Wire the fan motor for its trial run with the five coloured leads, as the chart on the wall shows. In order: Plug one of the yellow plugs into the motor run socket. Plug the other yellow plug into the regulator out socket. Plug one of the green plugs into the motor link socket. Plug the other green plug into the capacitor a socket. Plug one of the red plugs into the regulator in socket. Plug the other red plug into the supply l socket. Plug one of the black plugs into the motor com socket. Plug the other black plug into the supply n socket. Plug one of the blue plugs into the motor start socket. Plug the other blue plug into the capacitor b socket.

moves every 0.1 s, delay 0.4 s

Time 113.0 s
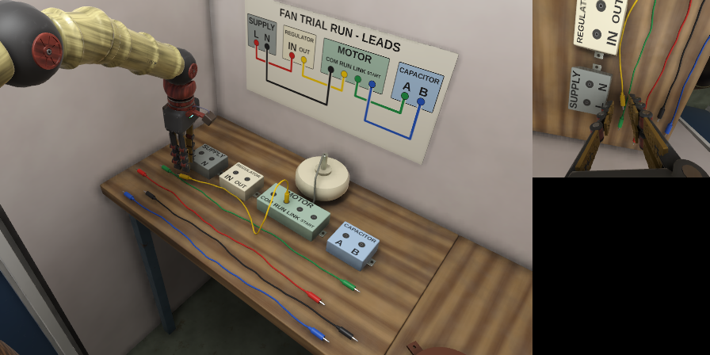C541 R446674471494600503461500408029e417556383

R498498488511499493500
R498499489510499494500
R499499492507500496500
R500500496503500498500
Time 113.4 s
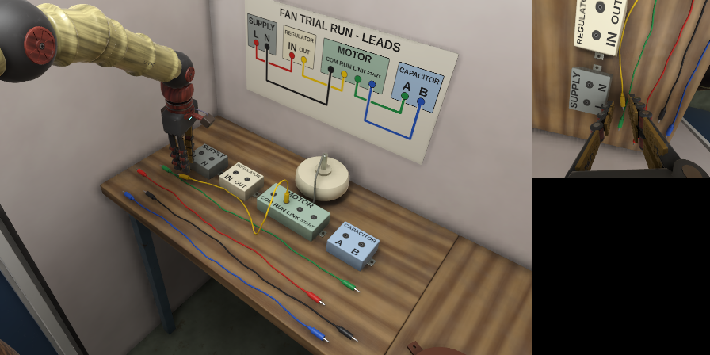C541 R446674469498599510462508408023e415551379

R500501498501500499500
R500506499
R500511501
R501518503
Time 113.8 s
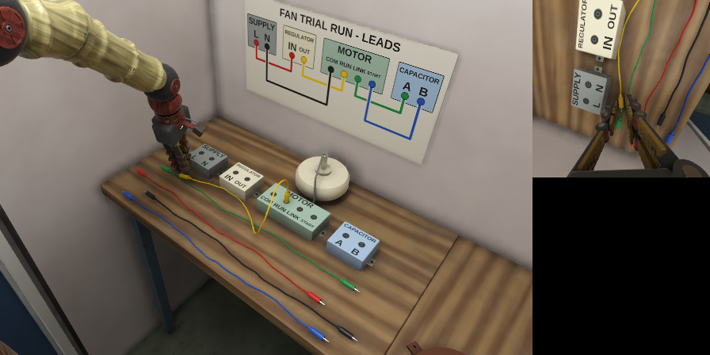C541 R445674466504598521463521409016e413544373

R501522503
R501521503
R501516502
R500510501
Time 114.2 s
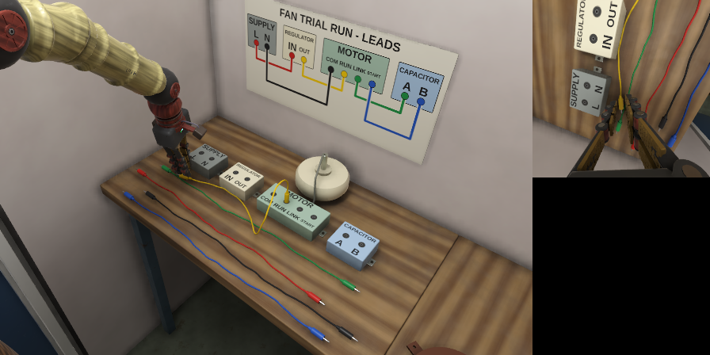C541 R445678467504598520463520409016e413548375

R500506500
hold
R500504499501500500483
hold
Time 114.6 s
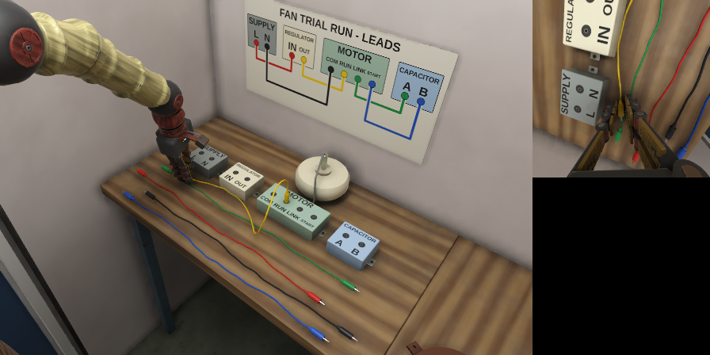C541 R446685468504598520463520409016e414553377

hold
R500504499500500500500
hold
hold
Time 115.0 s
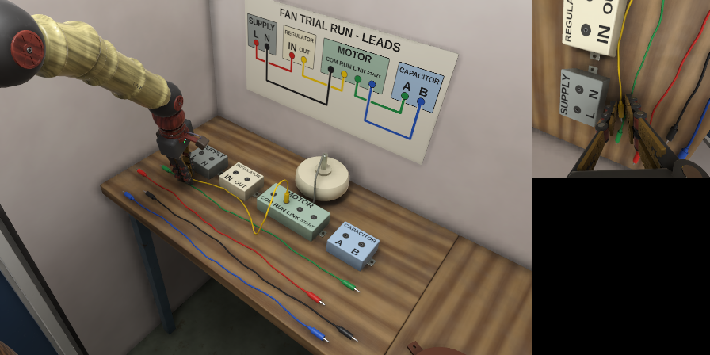C541 R446685468504598521463521409016e414553377

hold
hold
hold
hold
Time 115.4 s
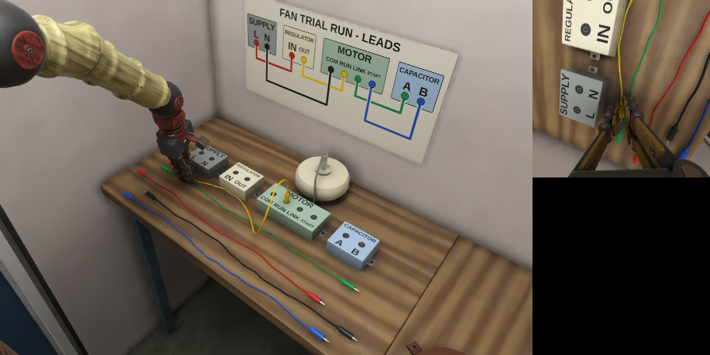C541 R446685469504598520463521409009e414553378

R500500498
R499498498
R498496496499502501500
R496497492497504503500
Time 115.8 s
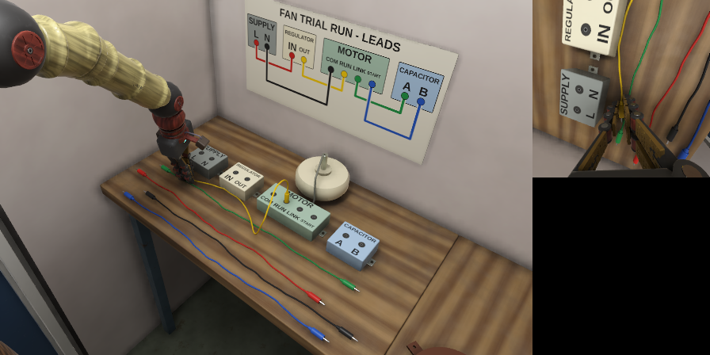C541 R446685469504598521463521409009e414553378

R496496493497504503500
hold
hold
hold
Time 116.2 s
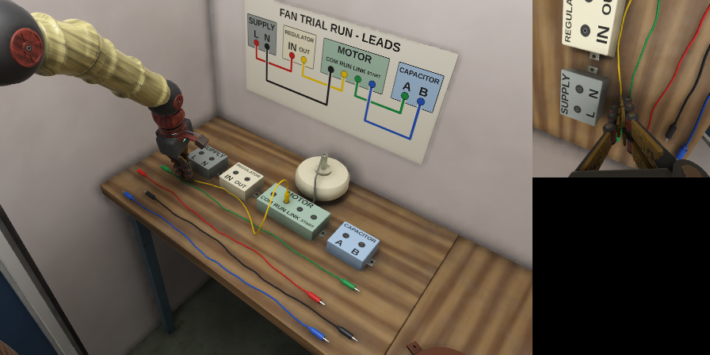C541 R445684468503598519460518410000e414552377

R500498499497501501528
R500496500494502503500
R500493502490503505500
R501492502488503506500
